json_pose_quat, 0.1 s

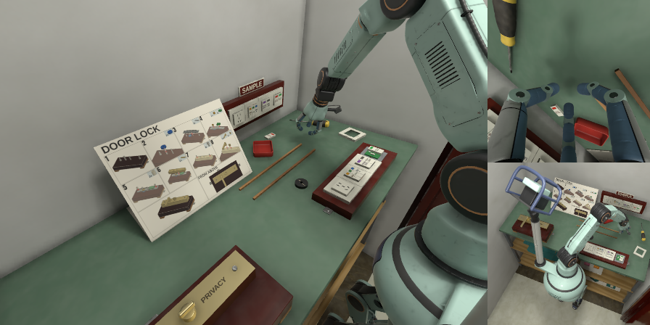R 541 -249 74, 36 -11 -93, -34 91 -24, 33, tips 0 -25 146, 21 12 146, -21 12 146. Base. Camera 27 482 547, 65 -47 -60, -63 -78 -6
{"arm": {"position": [0.541, -0.249, 0.074], "rotation": [0.171, -0.192, 0.962, -0.091], "gripper": 0.033, "thumb": [0.000, -0.025, 0.146], "index": [0.021, 0.012, 0.146], "middle": [-0.021, 0.012, 0.146]}, "base": [0.000, 0.000, 0.000]}

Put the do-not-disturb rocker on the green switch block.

{"arm": {"position": [0.600, -0.222, 0.075], "rotation": [0.217, -0.229, 0.945, -0.084], "gripper": 0.036, "thumb": [0.000, -0.026, 0.147], "index": [0.023, 0.013, 0.147], "middle": [-0.023, 0.013, 0.146]}}
